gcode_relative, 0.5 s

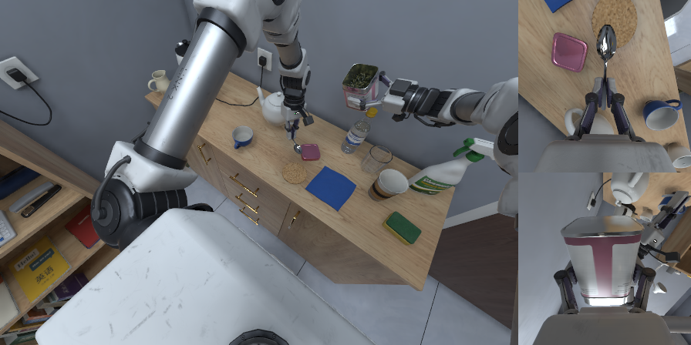R 691 127 301, 11 96 -26, -89 -3 -46, 73. L 566 254 113, -9 -15 -98, -86 51 0, 6. Camera 110 44 673, 39 31 -87, 63 -78 0

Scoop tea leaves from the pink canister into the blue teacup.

T1 G91 G1 X17.3 Y9.4 Z-10.7 A-11.4 B-13.9 C6.1 S60.0
T2 G91 G1 X20.9 Y-10.1 Z76.8 A2.7 B-1.4 C37.1 S0.0
